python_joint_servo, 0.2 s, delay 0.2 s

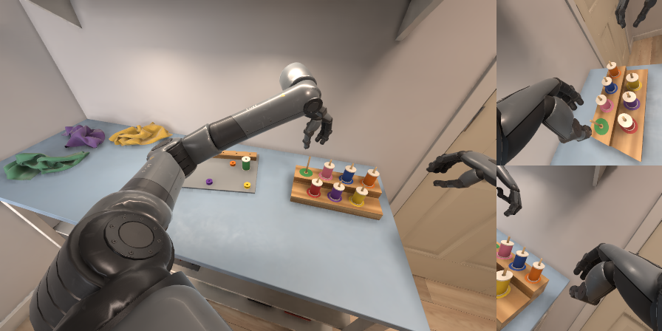R joints 52 35 -28 78 74 -47 -8, 758 -81 180, 23 44 -87, 71 53 46, 23, tips 17 27 123, 25 66 125, 6 66 125, -14 67 121. L joints 48 58 -27 102 62 -80 24, 654 243 204, -2 0 -100, -96 29 2, 44, tips 17 -16 124, 26 -77 125, 6 -77 125, -13 -41 66. Torso joints 583. Base. Head 41 40. Camera 114 56 548, 58 50 -64, 66 -75 0
right.servo_j([0.912, 0.616, -0.481, 1.362, 1.291, -0.829, -0.139])
right.gripper.move(0.023)
right.move_thumb(0.017, 0.027, 0.123)
right.move_index(0.025, 0.066, 0.125)
right.move_middle(0.006, 0.066, 0.125)
right.move_ring(-0.014, 0.067, 0.121)
left.servo_j([0.838, 1.012, -0.475, 1.777, 1.080, -1.395, 0.413])
left.gripper.move(0.044)
left.move_thumb(0.017, -0.016, 0.124)
left.move_index(0.026, -0.077, 0.125)
left.move_middle(0.006, -0.077, 0.125)
left.move_ring(-0.013, -0.041, 0.066)
torso.move(0.583)
base.move(0.000, 0.000, 0.000)
head.move(0.715, 0.697)

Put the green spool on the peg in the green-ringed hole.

right.servo_j([0.912, 0.616, -0.482, 1.361, 1.290, -0.828, -0.139])
right.move_ring(-0.015, 0.067, 0.121)
left.servo_j([0.558, 1.198, -0.265, 1.880, 1.204, -1.319, 0.293])
left.move_index(0.027, -0.076, 0.125)
left.move_ring(-0.013, -0.041, 0.067)
head.move(0.714, 0.697)
